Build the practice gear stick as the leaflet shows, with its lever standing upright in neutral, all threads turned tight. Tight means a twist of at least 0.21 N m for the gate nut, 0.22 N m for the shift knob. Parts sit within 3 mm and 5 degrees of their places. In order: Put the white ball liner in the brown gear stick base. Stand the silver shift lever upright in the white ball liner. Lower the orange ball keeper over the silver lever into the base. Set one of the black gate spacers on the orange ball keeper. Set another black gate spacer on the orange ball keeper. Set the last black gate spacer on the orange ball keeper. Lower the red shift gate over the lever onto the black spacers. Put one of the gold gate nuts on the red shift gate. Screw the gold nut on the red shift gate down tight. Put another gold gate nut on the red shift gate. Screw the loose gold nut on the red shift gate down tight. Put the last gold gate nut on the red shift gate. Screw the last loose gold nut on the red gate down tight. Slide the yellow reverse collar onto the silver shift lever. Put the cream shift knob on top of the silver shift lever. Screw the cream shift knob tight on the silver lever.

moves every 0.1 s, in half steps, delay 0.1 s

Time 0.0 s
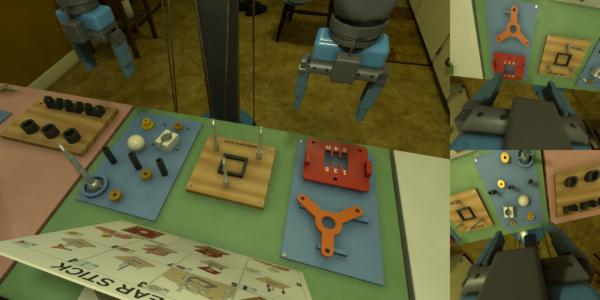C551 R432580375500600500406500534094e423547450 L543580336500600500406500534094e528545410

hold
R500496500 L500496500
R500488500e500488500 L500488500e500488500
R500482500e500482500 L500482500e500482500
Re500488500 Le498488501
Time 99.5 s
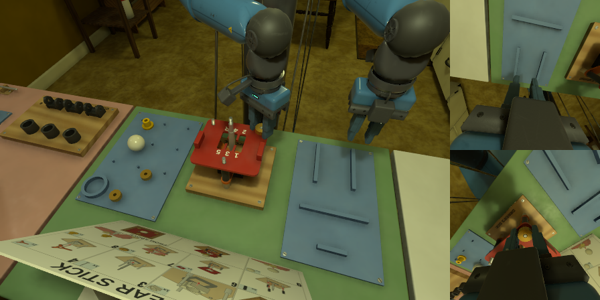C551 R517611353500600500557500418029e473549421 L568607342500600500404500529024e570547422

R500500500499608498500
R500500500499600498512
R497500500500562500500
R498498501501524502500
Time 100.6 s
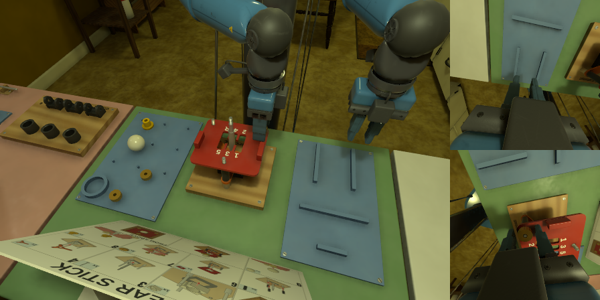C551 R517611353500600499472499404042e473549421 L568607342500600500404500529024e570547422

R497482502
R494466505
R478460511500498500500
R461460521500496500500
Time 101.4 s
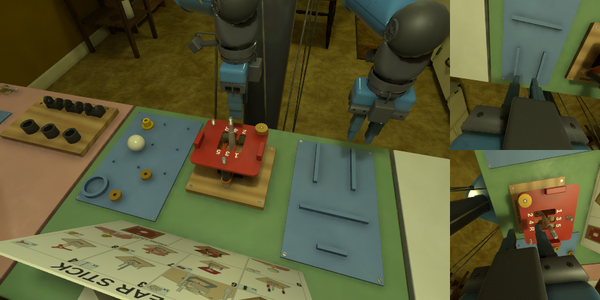C551 R501599360501600500477500403042e467550430 L568607342500600500404500529024e570547422

R389530511501490502500
R392542494500490503500
R396552476500490503500
R399560462501490502500
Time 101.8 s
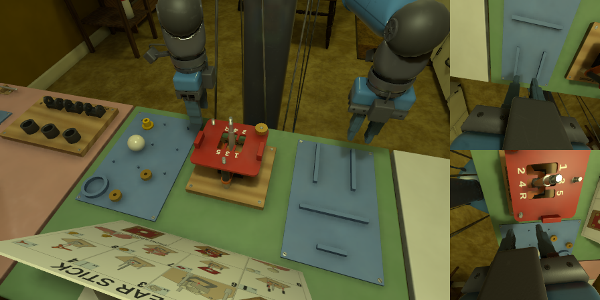C551 R477606362501600500484500401045e464549440 L568607342500600500404500529024e570547422

R402562450500490500500
R406564445498488501500
R411566448500490503500
R419562452500492503500
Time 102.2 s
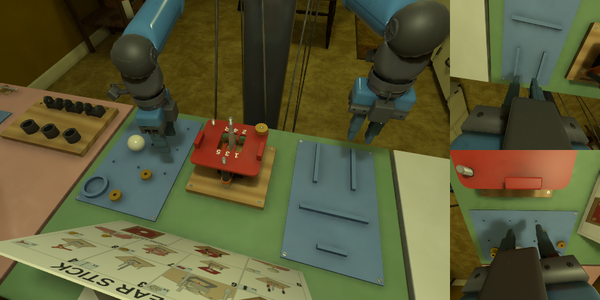C551 R457620351501600501492501400045e466550431 L568607342500600500404500529024e570547422

R435554461498492501500
R449544470498494501500
R465532479500496503500
R479520488
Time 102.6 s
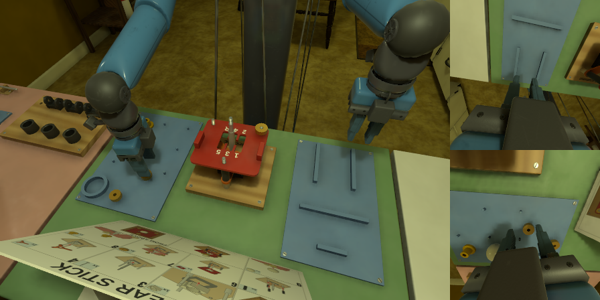C551 R443631343501600501497501400045e463549418 L568607342500600500404500529024e570547422

R491510494
R497504500
hold
hold
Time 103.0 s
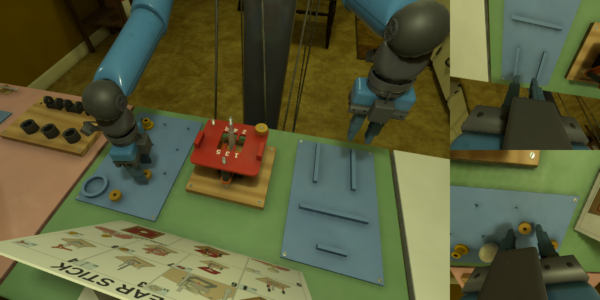C551 R441633342500600501497501400045e461548415 L568607342500600500404500529024e570547422

hold
hold
hold
R502502499
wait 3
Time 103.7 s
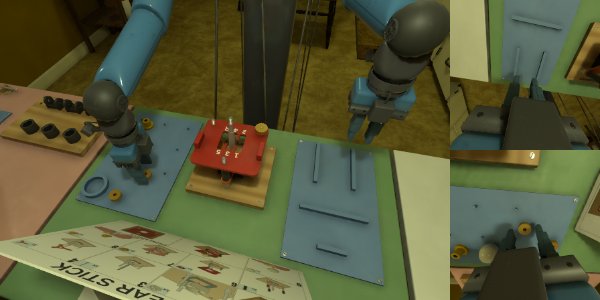C551 R442633342500600501497501400045e461548415 L568607342500600500404500529024e570547422

R498512501
R498526501497500500500
R498526501
R497520500500500500475
